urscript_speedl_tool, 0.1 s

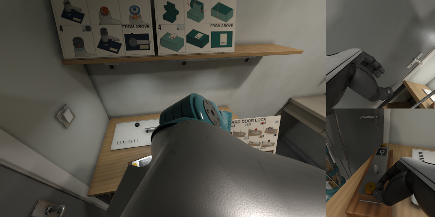R 89 651 373, 11 76 -64, -99 0 -17, 0, tips 14 36 122, 17 53 122, 7 44 63. L -158 606 -320, -10 18 98, 99 1 10, 38, tips 15 -20 124, 21 -74 125, 4 -74 125. Base. Head -76 40. Camera 1557, 0 65 76, 100 0 0

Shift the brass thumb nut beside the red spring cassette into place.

speedl(in_tool([0.000, 0.000, 0.000, 0.01, -0.03, 0.02]), a=5) # right
rq_move(255) # right
set_thumb([0.000, 0.000, 0.000]) # right
set_index([-0.003, -0.010, 0.001]) # right
set_middle([0.000, 0.000, 0.000]) # right
speedl(in_tool([0.000, 0.000, 0.000, 0.00, 0.00, 0.00]), a=5) # left
rq_move(152) # left
set_thumb([0.000, 0.000, 0.000]) # left
set_index([0.000, 0.000, 0.000]) # left
set_middle([0.000, 0.000, 0.000]) # left
set_base([0.000, 0.000, 0.00])
set_head([0.00, 0.00])
